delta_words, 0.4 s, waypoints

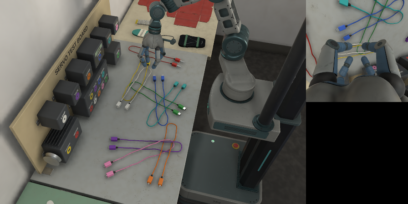R -1 984 1099, -10 96 -26, -89 -21 -42, 44, tips 0 -32 157, 32 0 158, 0 32 158, -32 0 158. Base. Camera 1932, 1 76 65, 100 -1 0

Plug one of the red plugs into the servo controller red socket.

R right 33 down 9 away 41 tipnear 3 ccw 30 close 1t500501500i500500500m500500500r500500500 B500500500
